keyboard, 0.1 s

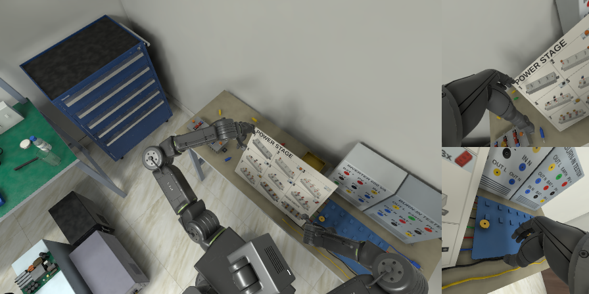R 367 1125 158, 0 100 -1, 99 0 16, 35, tips 12 16 105, 18 63 105, 4 63 105, -11 63 102, -23 66 92. L 47 899 513, 0 100 0, -69 0 -73, 81, tips 13 10 103, 18 -89 104, 3 -90 105, -11 -90 102, -24 -88 86. Base. Camera 1211, -6 88 47, 100 7 0

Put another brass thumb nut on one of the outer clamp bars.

R> d2 f1 s1 q1 j1
